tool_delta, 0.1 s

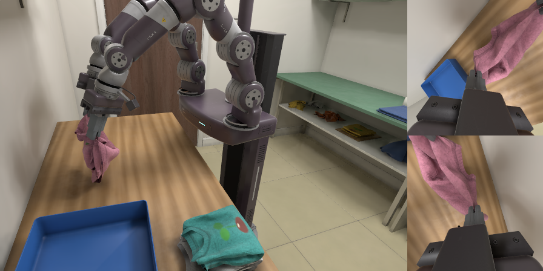R -369 322 761, -26 92 -30, -94 -31 -15, 3. L -292 323 611, -35 92 -16, 50 33 80, 3. Base. Camera 1326, 2 45 89, 100 -5 0

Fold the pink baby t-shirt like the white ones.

R491495469494499491499 L503511469506501510502 B500500500
